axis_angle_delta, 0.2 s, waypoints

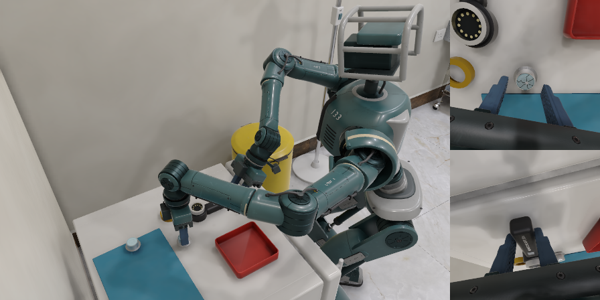R 409 248 24, 45 37 -82, -64 77 0, 30. L 519 431 46, 1 1 -100, -49 87 1, 52. Base. Camera 242 1095 892, 17 -76 -62, -98 -19 -3

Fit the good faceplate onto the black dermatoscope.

right position: 0.0 0.0 0.0; rotation: -0.64 0.44 -0.63 0.1; gripper: 1.6
left position: 1.9 0.6 2.3; rotation: 0.49 -0.81 0.31 5.3; gripper: 5.3
base: 0.0 0.0 0.0
